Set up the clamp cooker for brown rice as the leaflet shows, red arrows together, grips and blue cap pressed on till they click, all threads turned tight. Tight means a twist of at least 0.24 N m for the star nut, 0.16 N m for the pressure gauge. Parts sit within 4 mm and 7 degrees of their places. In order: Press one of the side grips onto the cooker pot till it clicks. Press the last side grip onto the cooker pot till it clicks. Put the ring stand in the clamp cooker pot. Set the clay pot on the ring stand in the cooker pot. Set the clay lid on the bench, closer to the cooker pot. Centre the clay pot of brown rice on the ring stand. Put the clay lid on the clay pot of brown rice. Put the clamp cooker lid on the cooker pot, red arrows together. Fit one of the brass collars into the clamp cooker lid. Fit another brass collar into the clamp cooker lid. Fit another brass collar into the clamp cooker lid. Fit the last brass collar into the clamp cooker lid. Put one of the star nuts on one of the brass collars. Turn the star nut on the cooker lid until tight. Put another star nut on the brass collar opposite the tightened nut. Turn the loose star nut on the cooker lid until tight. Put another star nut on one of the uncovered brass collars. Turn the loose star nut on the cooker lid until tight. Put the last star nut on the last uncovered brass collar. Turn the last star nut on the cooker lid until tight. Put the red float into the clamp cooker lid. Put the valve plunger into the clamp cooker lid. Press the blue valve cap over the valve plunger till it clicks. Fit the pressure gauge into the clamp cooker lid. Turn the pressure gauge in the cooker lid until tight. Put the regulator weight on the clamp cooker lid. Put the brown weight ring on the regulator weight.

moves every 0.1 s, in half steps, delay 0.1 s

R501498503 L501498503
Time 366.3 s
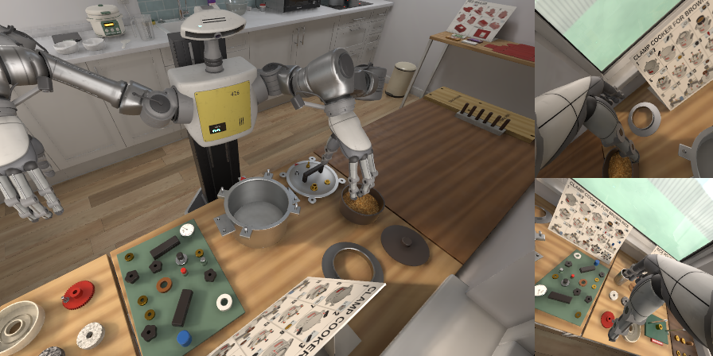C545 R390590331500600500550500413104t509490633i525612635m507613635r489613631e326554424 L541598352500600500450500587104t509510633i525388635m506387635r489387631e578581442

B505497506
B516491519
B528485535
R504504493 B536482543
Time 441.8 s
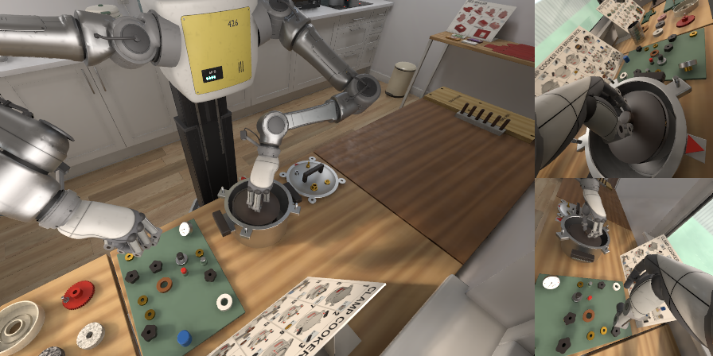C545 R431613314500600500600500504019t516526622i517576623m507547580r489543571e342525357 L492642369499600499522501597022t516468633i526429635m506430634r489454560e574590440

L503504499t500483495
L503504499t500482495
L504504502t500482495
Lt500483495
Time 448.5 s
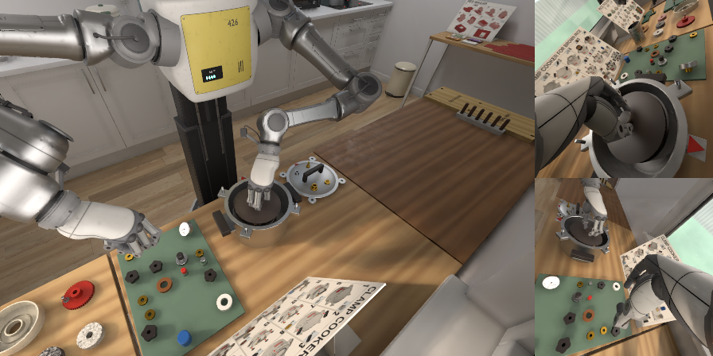C545 R431613313500600500600500504019t516526622i517576623m507547580r489543571e342525357 L493641369500600500522500597022t516467633i525429635m507429634r489454560e575589440

L502520501t502483495
L501514503
hold
hold
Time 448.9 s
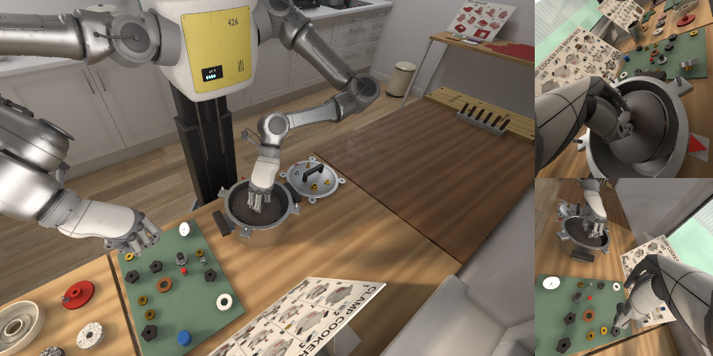C545 R431613314500600500600500504019t516526622i517576623m507547580r489543571e342525357 L493642369499600499522501597022t516468633i525429635m507430634r489454560e574590441

L504508502
L506504501t501483495i499508498m500507498
L505504503t501483495
L502504508t501483495
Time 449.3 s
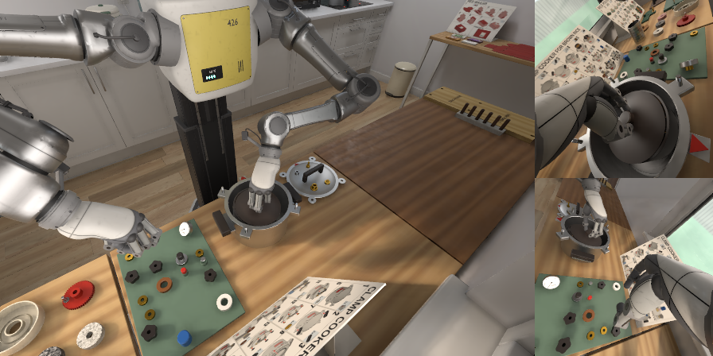C545 R431613313500600500600500504019t516526622i517576623m507547580r489543571e342525357 L493643368499600500522500597022t516468633i526429635m507430634r489454560e575590441

L499502511t501483494
L497504510t501483494m500507497
L494504506t501484495m500508497
L491504504t501484495e495496488
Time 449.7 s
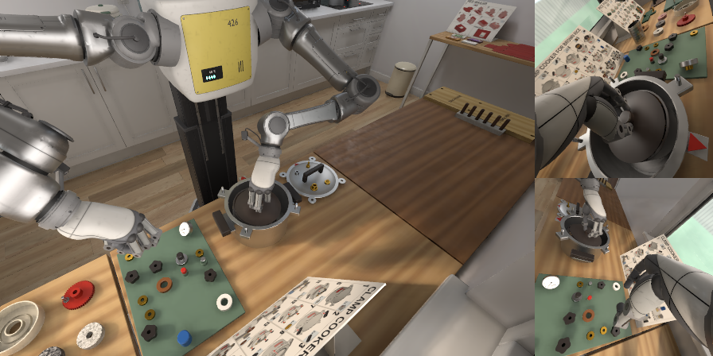C545 R431613313500600500600500504019t516526622i517576623m507547580r489543571e342525357 L493642369500600499522501597022t516467633i526429635m507429634r489454560e575591442

L493504501t501484495i499509497
L497504496t501484495
L500504496t501483495
L502504496t501482495m500506498
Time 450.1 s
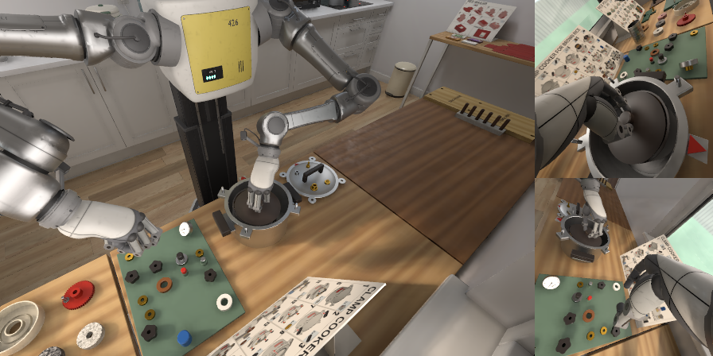C545 R431613314500600500600500504019t516526622i517576623m507547580r489543571e342525357 L493643368500600500522500598022t515469633i526430634m507430634r489454560e574589440

L504502500500500500500t501482495
L505502503t502482495
L502502505t501482494i498507498
L499504506t501482494
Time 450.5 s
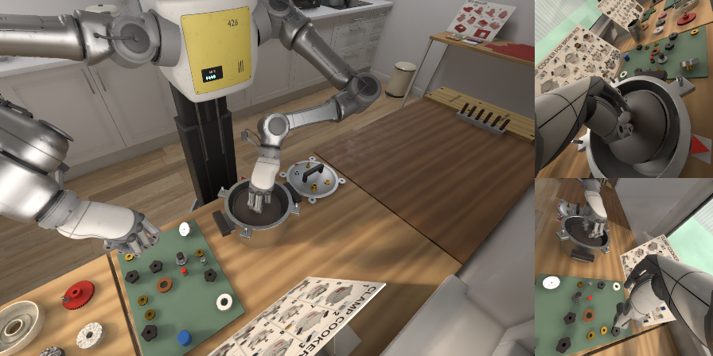C545 R431613314500600500600500504019t516526622i517576623m507547580r489543571e342525357 L493643368500600500522500597022t516468633i526430634m507430634r489454560e575589440

L497508505t502482494
L498510504t501483495m500507497
L500512504t501483495
Lt501483495
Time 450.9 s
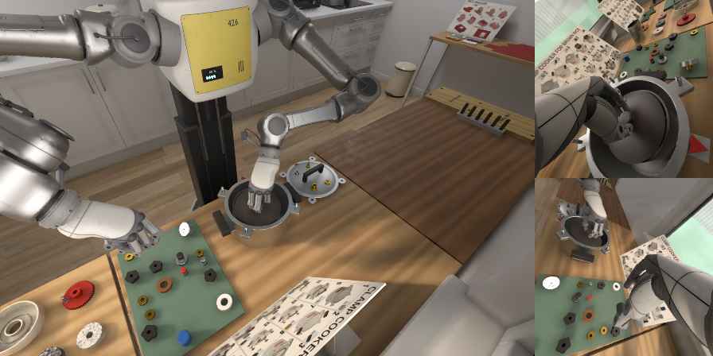C545 R431613314500600500600500504019t516526622i517576623m507547580r489543571e342525357 L493643368500600500522500597022t516468633i525429634m507430634r489454560e575590440

Lt501483495
Lt501483495
L500510504t501483495
L499502506t501483495
L499492506t501483495
L497482505t501483495
L498476504t501483495i499509498
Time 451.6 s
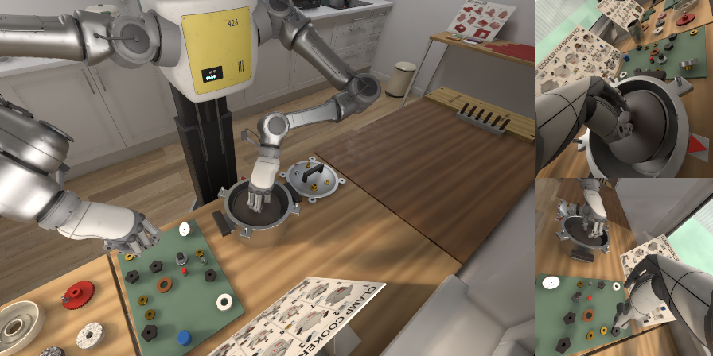C545 R431613313500600500600500504019t516526622i517576623m507547580r489543571e342525357 L493642369500600500522500597022t516468633i525429635m507429634r489454560e575589440

L500480504t501483495
Lt501484495
Lt501484495
Lt501483495
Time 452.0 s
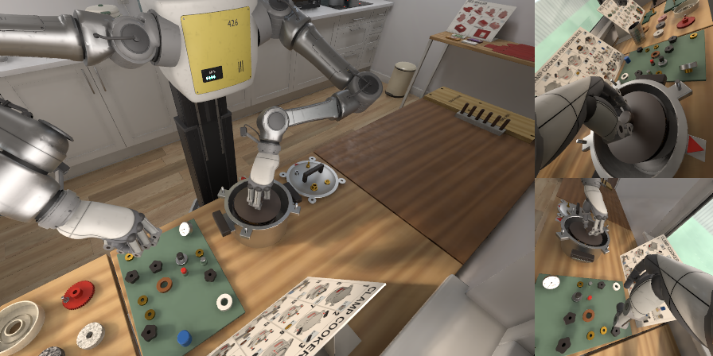C545 R431613314500600500600500504019t516526622i517576623m507547580r489543571e342525357 L493639369500600500522500598022t516468633i526429635m507429634r489454560e575588440

L499500502t501483495
L499508502t501483495
L500516500t501484495
L500522500t501484495
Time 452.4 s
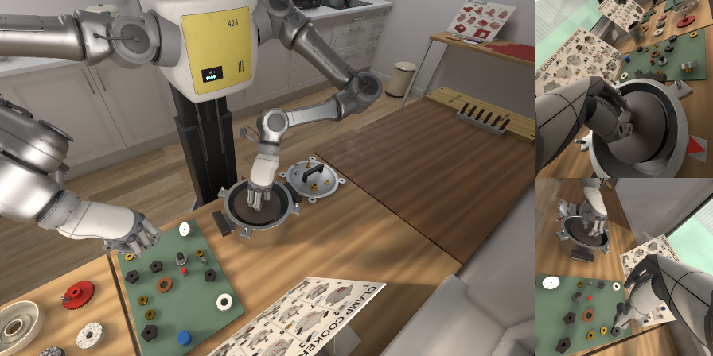C545 R431613313500600500600500504019t516526622i517576623m507547580r489543571e342525357 L493641369500600500522500598022t516468633i526429635m507429634r489454560e575588440

L499520502t501483495
L498514504t502483495
Lt502482495
Lt502483495
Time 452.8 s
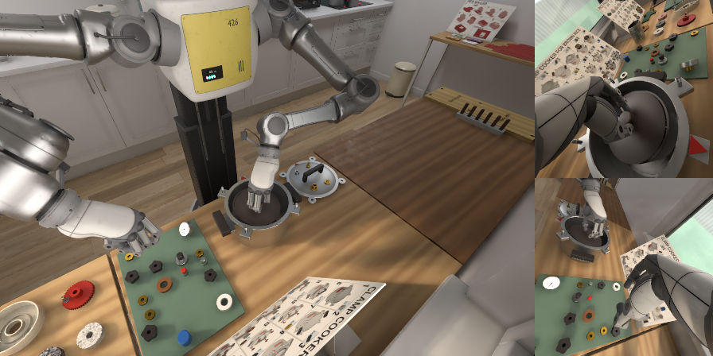C545 R431613314500600500600500504019t516526622i517576623m507547580r489543571e342525357 L493643368500600499522501598022t516468633i526430635m507430634r489454560e574590441

Lt501482495
L500512504t501482495
L504508502t501482495
L506504501t501482495
L506504506t501482495
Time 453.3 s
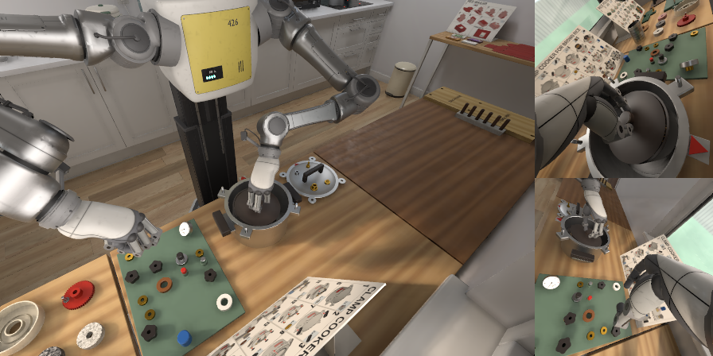C545 R431613314500600500600500504019t516526622i517576623m507547580r489543571e342525357 L493643368499600500522500597022t516468633i526430635m507430634r489454560e574590441

L504504509t501482495
L501504512t501483495
L497504510t501484495
L492504507t501484495
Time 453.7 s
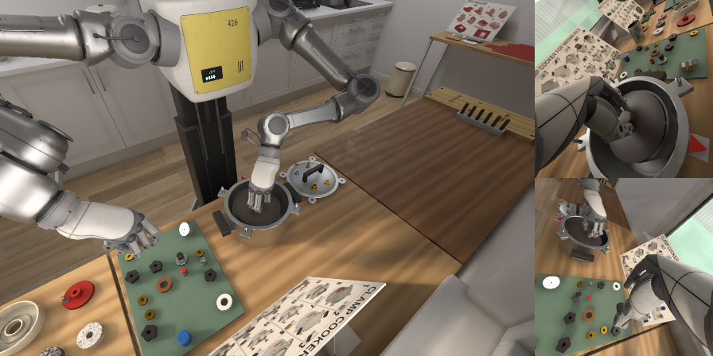C545 R431613313500600500600500504019t516526622i517576623m507547580r489543571e342525357 L493642369499600499522501597022t516467633i526428635m507429634r489454560e575591441

L491504504t501484495e493496487
L494506499t501484495
L496506495t501484495
L500506496t501483495
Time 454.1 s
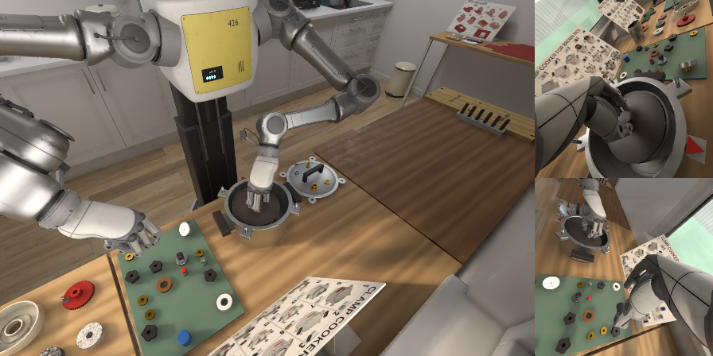C545 R431613314500600500600500504019t516526622i517576623m507547580r489543571e342525357 L492642369500600499522501598022t516468633i526429635m507430634r489454560e574590440

L503504495t501482494i499507498m500506498
L505504498t501481494
L505504503t501481494
L502504508t501481494
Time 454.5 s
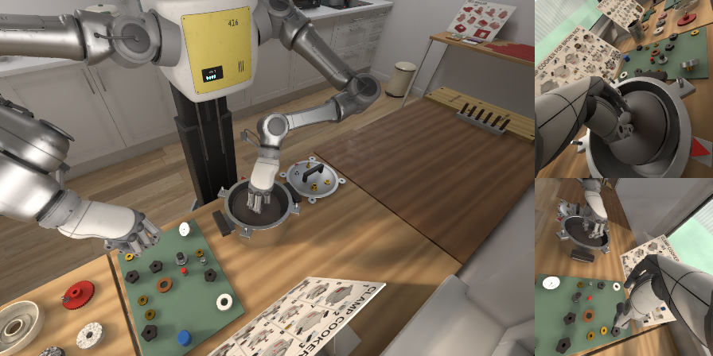C545 R431613314500600500600500504019t516526622i517576623m507547580r489543571e342525357 L493643368500600500522500597022t515469633i526430634m507431634r489454560e574589440

L498504508t501481494
L496508507t501482495
L497512505t501482495
L499512506t501482495
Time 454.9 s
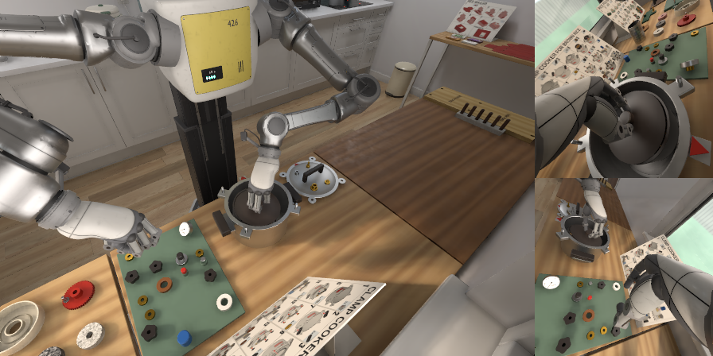C545 R431613314500600500600500504019t516526622i517576623m507547580r489543571e342525357 L493643368500600499522501598022t516468633i526430634m507430634r489454560e574590440

Lt501482495
Lt501482494
Lt501483494
Lt501482494
L499502506t501482495
L498492508t501482495
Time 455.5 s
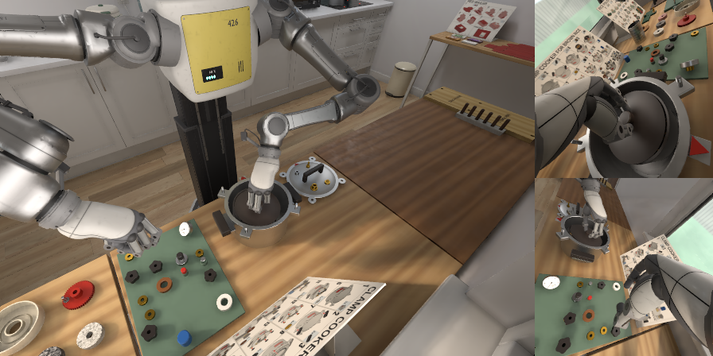C545 R431613314500600500600500504019t516526622i517576623m507547580r489543571e342525357 L493643368500600499522501598022t516468633i526429634m507430634r489454560e574590441

L499482506t501483495
L499476506t501484495i498509498m500508497
L500480504t501484495
Lt501484495
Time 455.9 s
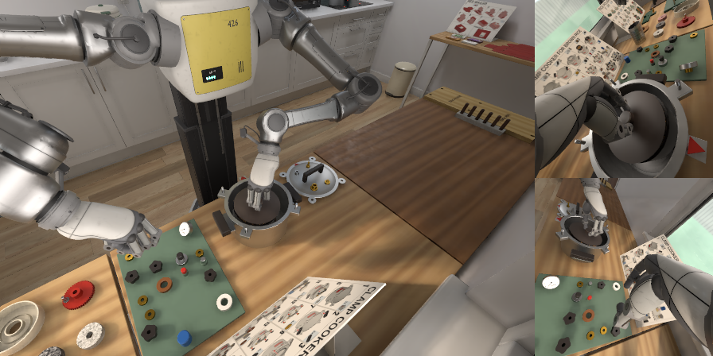C545 R431613313500600500600500504019t516526622i517576623m507547580r489543571e342525357 L492639369500600500522500598022t516467633i525429635m507429634r489454560e575588440

Lt501484495
Lt501484495
Lt501484495
Lt501484495
L498486504t501484495
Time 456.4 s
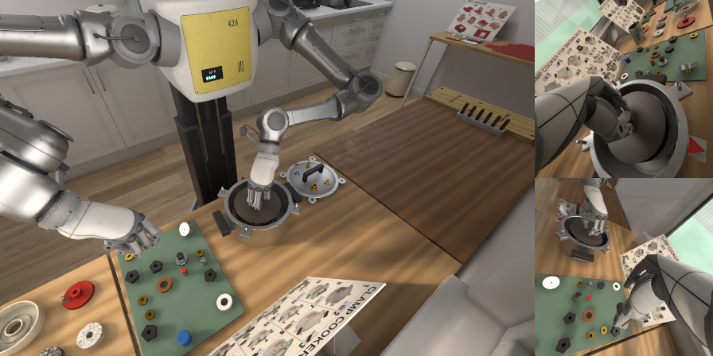C545 R431613313500600500600500504019t516526622i517576623m507547580r489543571e342525357 L493639369500600500522500598022t516467633i525429635m507429634r489454560e575588440

L498464504t501484495
L510444507t501484495e516458491
L529428513t501484495e530442503
L551432523t501484495e545442526
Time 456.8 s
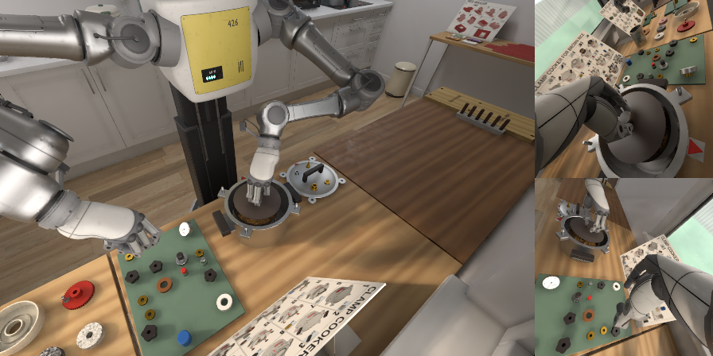C545 R431613313500600500600500504019t516526622i517576623m507547580r489543571e342525357 L494632369500600500522500598022t516467633i525429635m507429634r489454560e578581439

L571448533t501484495e554446551
L584468538t501484495
L588478540t501484495
L589486541t501484495
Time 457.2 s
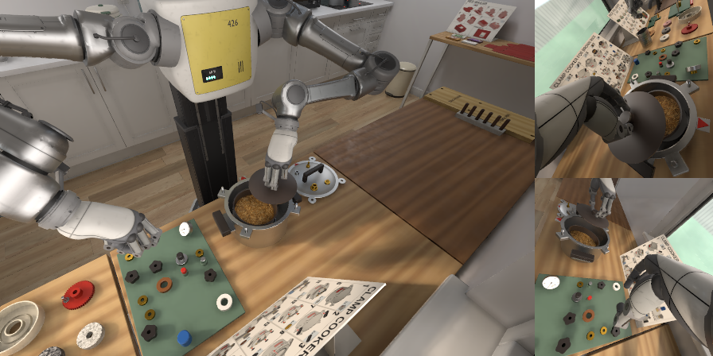C545 R431613314500600500600500504019t516526622i517576623m507547580r489543571e342525357 L509622375500600499522501598022t516467633i525429635m507429634r489454560e590572453

L589488541t501484495
L590490539t501484495
L589490541t501484495e532450589
L589490541t501484495
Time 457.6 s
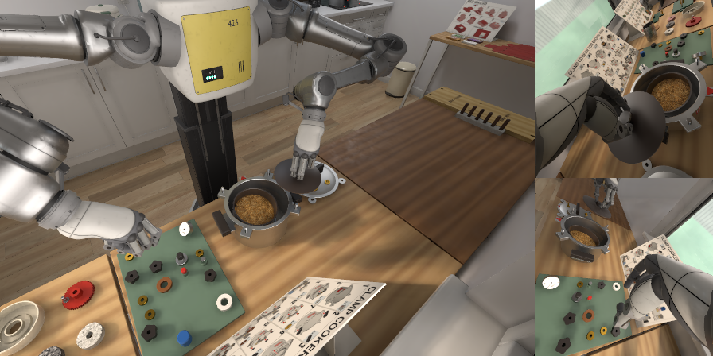C545 R431613313500600500600500504019t516526622i517576623m507547580r489543571e342525357 L527620383500600500522500597022t516467633i525429635m507429634r489454560e598564473

L590490539t501484495
L577498534t501484495
L555506525t501484495
L531510514t501484495
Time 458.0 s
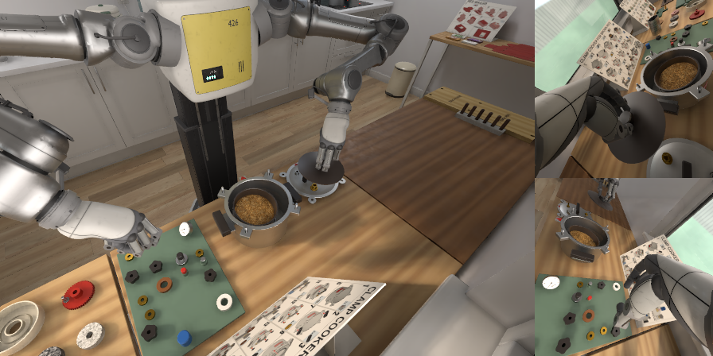C545 R431613314500600500600500504019t516526622i517576623m507547580r489543571e342525357 L543619390500600500522500597022t516467633i525429635m507429634r489454560e601557486

L512506507t501484495
Lt501484495
Lt501484495
Lt501484495
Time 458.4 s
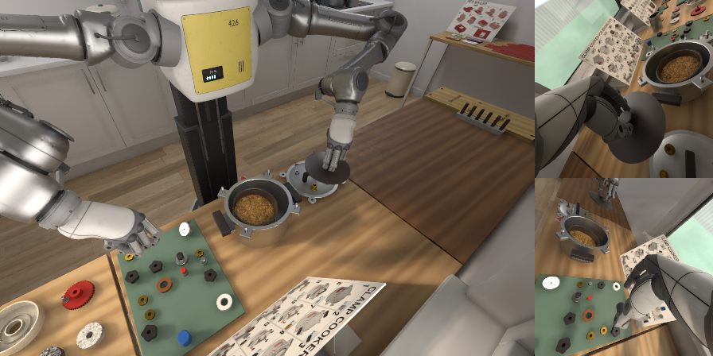C545 R431613313500600500600500504019t516526622i517576623m507547580r489543571e342525357 L547621391500600500522500598022t516467633i525429635m507429634r489454560e601556489

L504502497t501484495
L513508489500502500500t501484495
L521528477500504500500t501484495
L532552465500506500500t500484495
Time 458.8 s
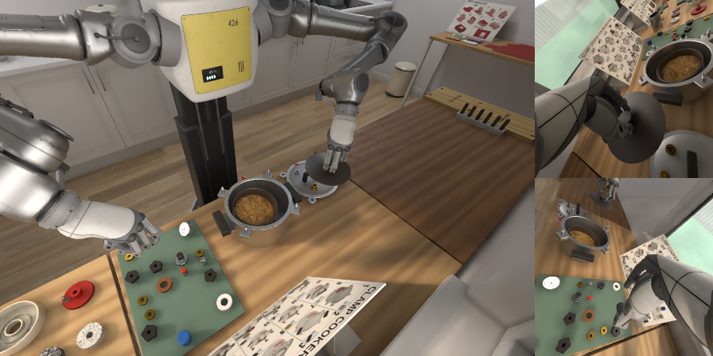C545 R431613314500600500600500504019t516526622i517576623m507547580r489543571e342525357 L549622389500600500523500597022t516467633i525429635m507429634r489454560e601557488

L538572459500508500500t500484495
L541580456498508499500t500484495
L541580456498508499500t500484495e491528457
L543580457498508499500t500484495
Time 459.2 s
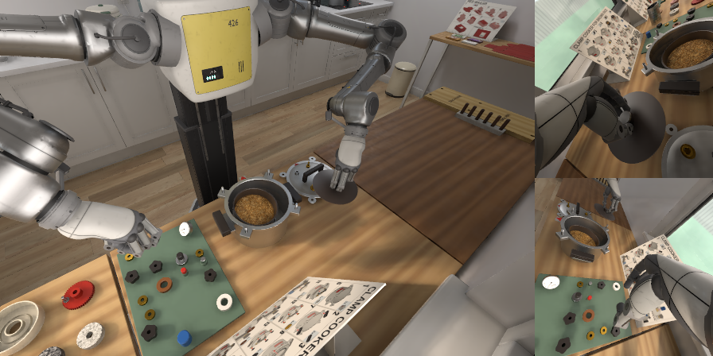C545 R431613313500600500600500504019t516526622i517576623m507547580r489543571e342525357 L556638380500600501528499596022t516467633i525429635m507429634r489454560e599564480

L540578458498508499500t500484495
L536576462498508499500t500484495
L527566471t500484495
L514552487498502499500t500484495
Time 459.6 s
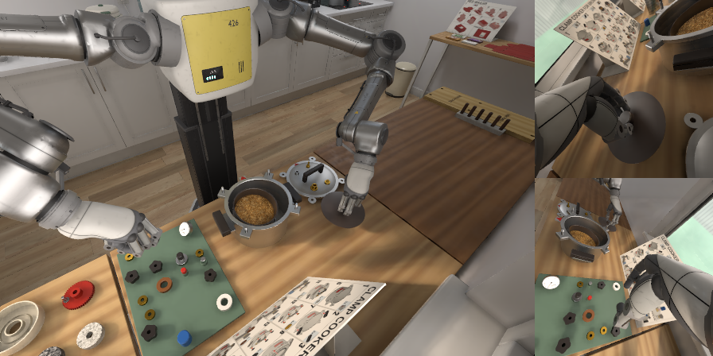C545 R431613313500600500600500504019t516526622i517576623m507547580r489543571e342525357 L564655371500600501534500594022t516467633i525429635m507429634r489454560e596569471

L504542500t500484495
L501532503t500484495
L500524504t500492498i500505499m500504499
L500512504t500499500i500501500m500501500
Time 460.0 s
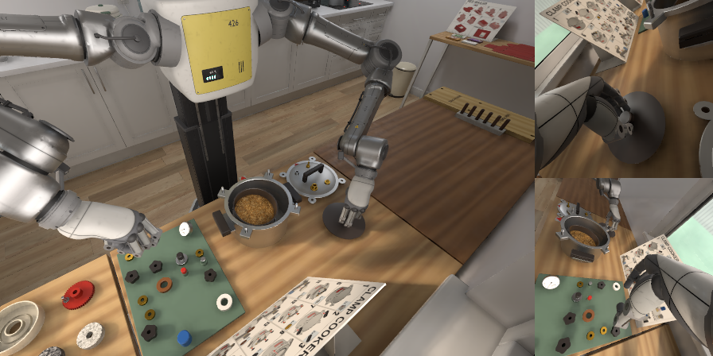C545 R431613314500600500600500504019t516526622i517576623m507547580r489543571e342525357 L565664370500600500535500594022t516468633i525429635m507429634r489454560e595574470

Lt500501500i500499500m500499500
hold
Li500498500m500498500
Lt500501500
Lt500503500i500495500m500496500
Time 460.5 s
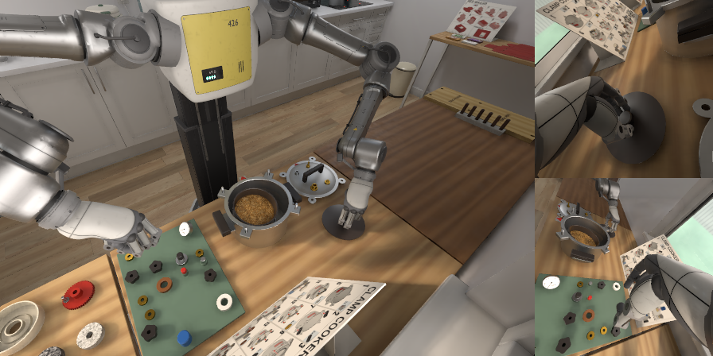C545 R431613314500600500600500504019t516526622i517576623m507547580r489543571e342525357 L565664370500600500535500594027t515470634i526427635m507427634r489454560e595575470

Li499495500
Li499495500m500498500
Lm500501500
Lm500501500
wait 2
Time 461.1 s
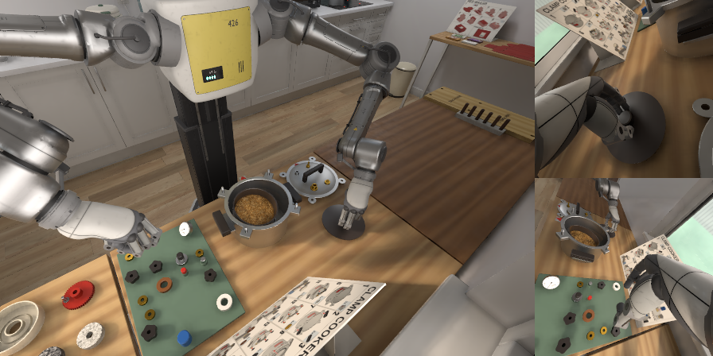C545 R431613313500600500600500504019t516526622i517576623m507547580r489543571e342525357 L565664370500600500535500594032t515472633i525423635m507425634r489454560e595575470

L499484502
L499470502t500501499i501499500
L501474503t500502500i501501500m500499500r500501504
Lr500503507
L499498502m500499501r500503507
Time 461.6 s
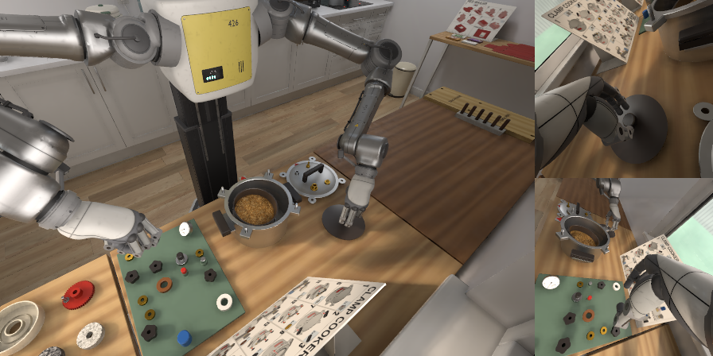C545 R431613313500600500600500504019t516526622i517576623m507547580r489543571e342525357 L565660370500600500535500594034t515474633i526422635m507425634r489454562e596572470

Lt500501501m500499501r500501506
Lr500500505
hold
Lt500501500i500499501m500499500
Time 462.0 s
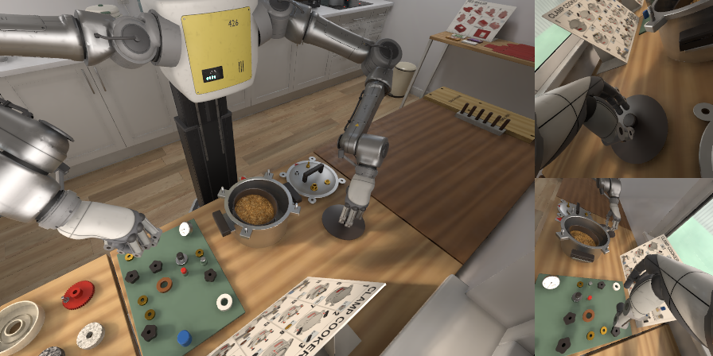C545 R431613313500600500600500504019t516526622i517576623m507547580r489543571e342525357 L565660370500600500535500594035t514475634i526423635m507424635r489456570e595572470

Lt498508502i500490503m500494501r500501506
Lt496521502i500481503m500482502r499500526
Lt495528500i499471499m500474501r498472553
Lt496526497i499475497m500472499r498444553
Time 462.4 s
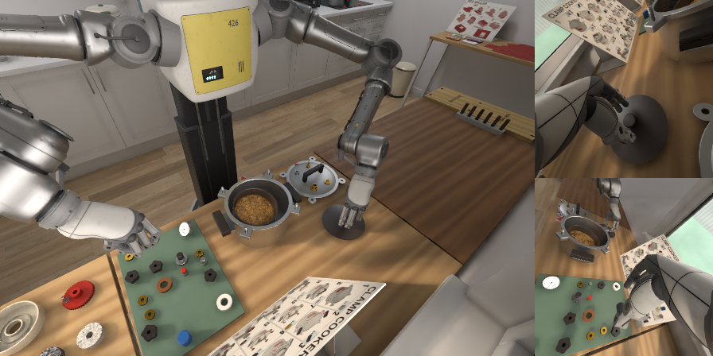C545 R431613313500600500600500504019t516526622i517576623m507547580r489543571e342525357 L565660370500600500535500594073t511494636i526403638m507407637r488455600e595572470

Lm500480498r500433532
hold
Lr502483499
Lr501494499
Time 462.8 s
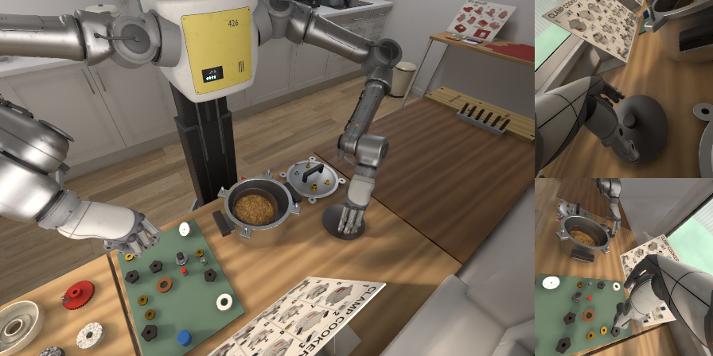C545 R431613313500600500600500504019t516526622i517576623m507547580r489543571e342525357 L565660370500600500535500594104t509509633i525388635m507387635r488390632e595572470

Rt500499501i500501502m500500501 Lr500497499
Rt498493506i500509508m499501512r500499505
Rt496481512i502523512m498512534r499502528
Rt494470510i505530509m499543550r499523552
Rt495473505i506522504m500557542r499562553
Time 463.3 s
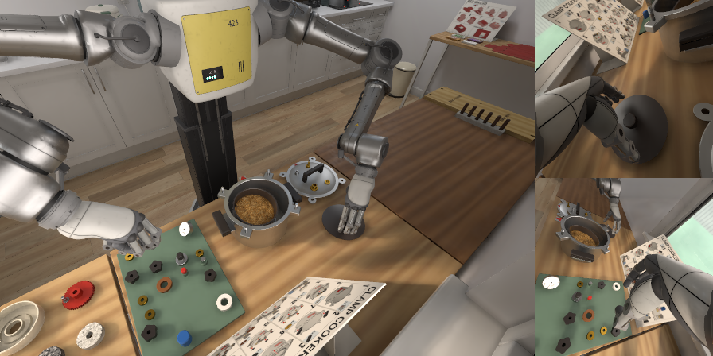C545 R431613313500600500600500504032t514519629i517587632m506548595r489541580e342525357 L565660370500600500535500594104t509510633i525388635m507387635r488387631e595572470

Ri506510501m501547520r501562532
Ri503505499m502525502r501546507
Rt500496499m501513499r501519498
hold
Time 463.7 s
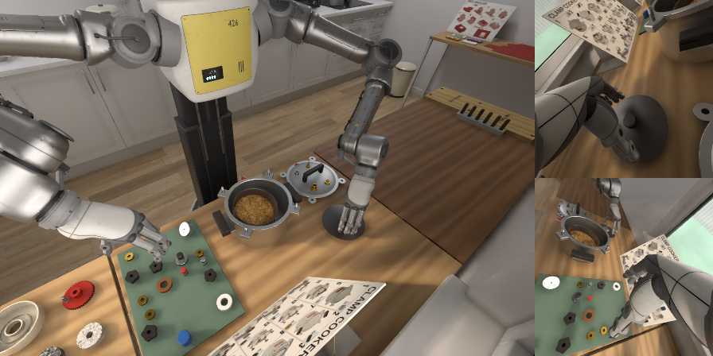C545 R431613313500600500600500504098t509492634i524609636m506605636r489605633e342525357 L565660370500600500535500594104t509510633i525388635m507387635r488387631e595572470

R505494507502496501500 L495488504
R515488515501492503500 L485472508502502501500
R530490525502484505500t501504501i500500499m500496500r500496500 L466452513505506503500t501495501i500503501m500504500r500504500
R544502537502474508500t501506501i500499500m500495500r500495500e521544466 L442436519508510502500t501494501i500505501m500505500r500505500
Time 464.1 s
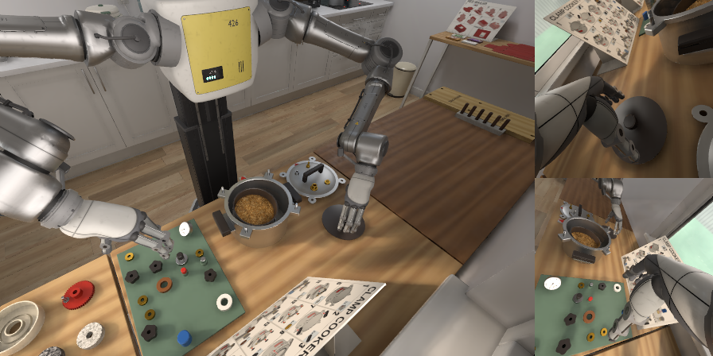C545 R433612315499600500600501508104t509490633i524609636m507613635r489613631e343527355 L563657371500600501535499594104t509510633i525388635m507387635r488387631e596569470

R555514545503468511500m500495500r500495500 L427426522511512501500i500504500m500505500r500505500
R562516549505466512500m500497500 L417424524512514502500i500503500m500503500r500503500
R563518552504464514500i501504498 L415424527514514503500t500498500i500499500e502438467
R565518553502464513500i501504498 L414422529514514503500t500491501i500504501m500503500
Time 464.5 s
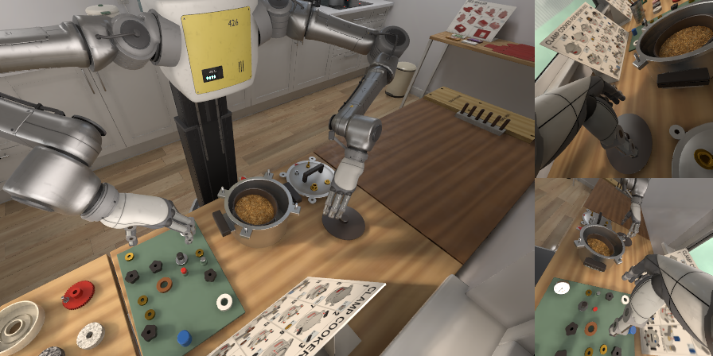C545 R444615324491600502595508531093t510496634i524603637m506607635r489607631e351541345 L548642375499600508543493590095t510504634i525393636m507393635r488393631e598558467

R565518553501464512500t500503500i501507498m500499500 L413426528514514503500t500499500i500501500m500501500
R564518554501464512500t500511501i500503499m500497500 L405434529516514504500t500495500i500504500m500502500
R564518554500466513500t500499500i500506498m500499500 L397454531516514504500t499505499i500498499m500499500
R564518554500466513500t500497499i500503498m500501500 L391476535514514503500
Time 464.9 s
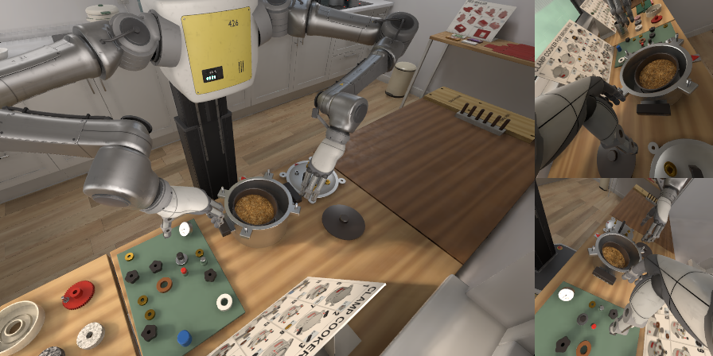C545 R457619334481598499582516555086t510502635i524604637m506605635r489607631e365554335 L529628381499598518552485584087t510499635i525396636m507395635r488393631e596550458

R563518552498466512500t499494499 L394500534512514502500
R562520553496466512500m500501500e599542467 L399518532513512500500e468522433
R560528553496466512500e600540474 L422532527511508501500e471530444
R557536551497468510500e598542482 L460540515e483534473
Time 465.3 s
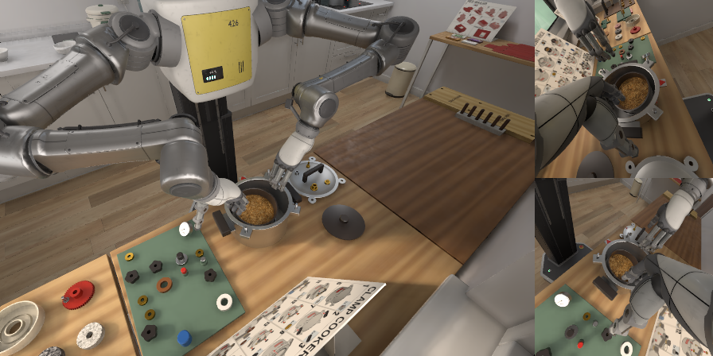C545 R468623343474596493567523571092t510496634i524603637m506606635r489607631e380562330 L510629388500596526559478578093t510503634i525394635m507394635r488393631e591553449

R543540539496476507500t500506501i500506498m500498500 L489536508
R523542521t500514501i500502499m500496500
R506532510500496500500t500499500i501506498m500501500 L499502502
R498516504i501504498m500502500 L497498501
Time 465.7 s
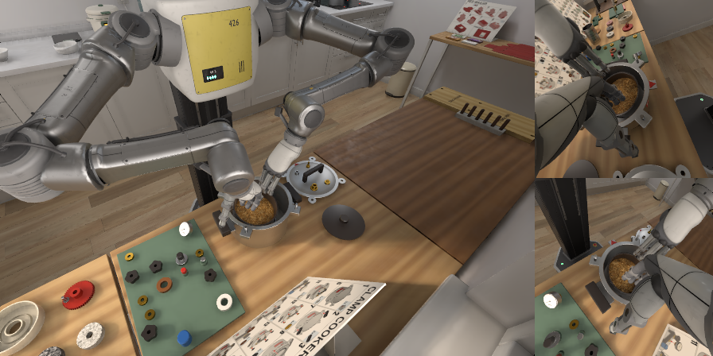C545 R477633350470594486552529580083t511504635i524603638m506604635r489607631e395570328 L505635389500596529560477577094t510503634i525394635m507394635r488393631e589558445

Ri501505498
Ri500504498
hold
Ri500505498
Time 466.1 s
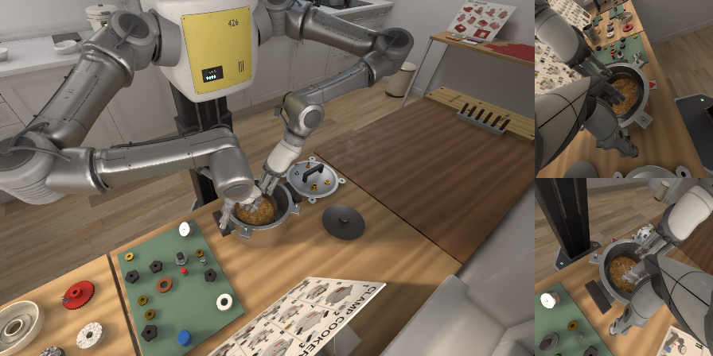C545 R477634350470594486552528581092t510496634i525603637m506606635r489607631e395571328 L505635389500596528560477577094t510503634i525394635m507394635r488393631e589558445

Rt500504501i500507498m500498500
R496506503498500499500t500512501i500503499m500496500 L497508505
R495516502497500501500t500519501i500498500m500494500 L497518505497500501500
R494526503t500517501i500496501 L494530506
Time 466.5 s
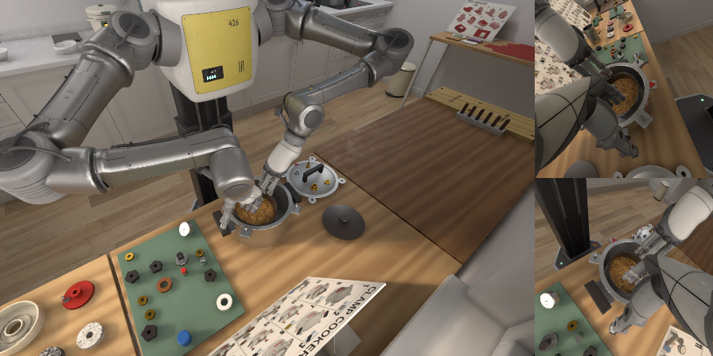C545 R477635350470594486552528580084t511503635i524603637m506604635r489607631e395571328 L505636389500596528560477577094t510503634i525394635m507394635r488393631e589560446

R494532503t498489499i501508498m500504500 L494536506
R493536505i501509497 L494538506
R493534505 L495534504
R494526503i500503498 L497524505
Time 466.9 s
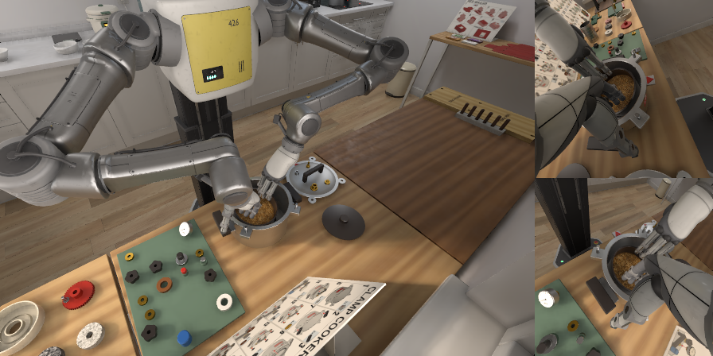C545 R475642350469594486552529580090t510498635i525605637m506606635r489607631e394575329 L504644390500596528560478577094t510503634i525394635m507394635r488393631e588567446

R494516499t500499499 L500516509
R490506493 L506508514
R489500487t500503500i500506498m500498500 L510502519
R488496484t500513502i501500500m500495500 L512500520
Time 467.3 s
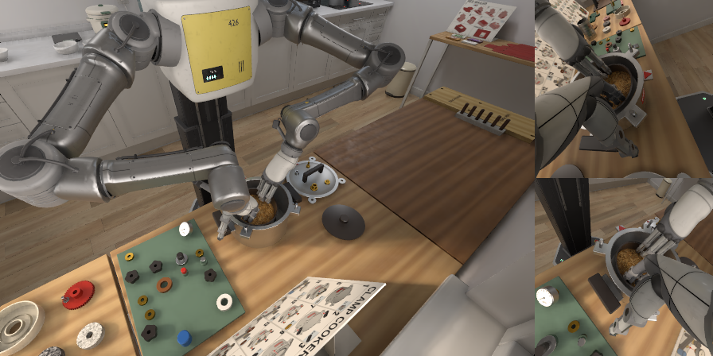C545 R474645349470594486552529580092t510496634i524603637m506606635r489607631e393576330 L504647391500596527560478577094t510503634i525394635m507394635r488393631e588569447

R488496484t500521502i500493501m500492500r500496500 L512500520
R486498484t500515501i500492502m500494500 L510500519
R486498484t499506500i500493502m500494500r500497501 L510502519i500507502m499504501r500505501
R488498484t497483498i501501499m500500501r500499501 Li500511503m499507501r500508502
